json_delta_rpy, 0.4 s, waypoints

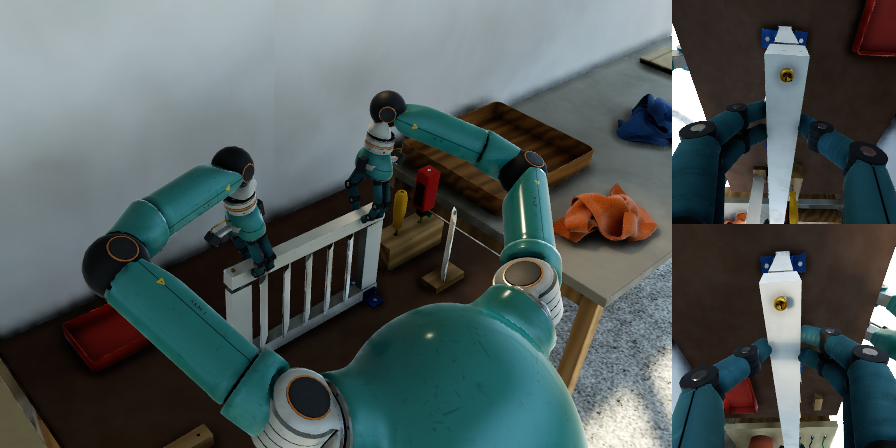R 520 -234 1015, -1 18 -98, -100 -8 -1, 22, tips 0 -19 145, 12 20 146, -12 20 146. L 495 49 1016, 3 -18 -98, 100 9 1, 22, tips 0 19 145, 12 -20 146, -12 -20 146. Base. Camera -460 610 1935, 63 -50 -60, -59 -81 6

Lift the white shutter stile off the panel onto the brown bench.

{"right": {"position": {"x": -22.1, "y": 3.7, "z": 30.0}, "rotation": {"roll": 0.1, "pitch": 0.2, "yaw": -0.9}, "grip": 0.06, "thumb": {"thumb_x": 0.0, "thumb_y": 26.9, "thumb_z": -13.5}, "index": {"index_x": 0.0, "index_y": -21.2, "index_z": -8.8}, "middle": {"middle_x": 0.0, "middle_y": -22.2, "middle_z": -9.3}}, "left": {"position": {"x": -22.1, "y": 3.7, "z": 30.0}, "rotation": {"roll": -0.2, "pitch": 0.4, "yaw": -0.5}, "grip": 0.06, "thumb": {"thumb_x": 0.0, "thumb_y": -26.6, "thumb_z": -13.1}, "index": {"index_x": 0.0, "index_y": 22.1, "index_z": -8.7}, "middle": {"middle_x": 0.0, "middle_y": 22.2, "middle_z": -8.6}}, "base": {"forward": -0.7, "left": 0.0, "turn_left": 0.0}}
